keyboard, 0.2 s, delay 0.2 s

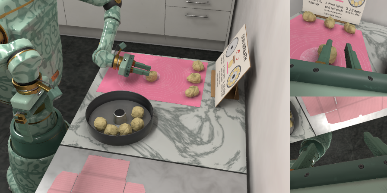R -289 656 678, 0 100 0, -26 0 -97, 110. L 9 898 1255, 96 21 -16, -16 0 -99, 30. Base. Camera 964, 0 64 77, 100 0 0

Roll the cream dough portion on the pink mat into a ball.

L> d19 f13 w2
